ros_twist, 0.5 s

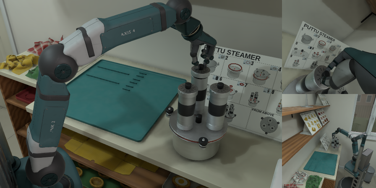R 616 17 308, 0 0 -100, 100 1 0, 7, tips 15 30 124, 16 60 126, 7 44 63. Base. Camera 60 -690 781, 35 75 -56, 90 -43 -2

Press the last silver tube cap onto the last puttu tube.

twist: {linear: {x: 0.000, y: 0.002, z: -0.021}, angular: {x: 0.00, y: 0.00, z: 0.00}}
gripper: {position: 0.000}
thumb: {thumb_x: 0.000, thumb_y: 0.000, thumb_z: 0.000}
index: {index_x: 0.000, index_y: 0.000, index_z: 0.000}
middle: {middle_x: 0.000, middle_y: 0.000, middle_z: 0.000}
cmd_vel: {linear: {x: 0.000, y: 0.000}, angular: {z: 0.000}}
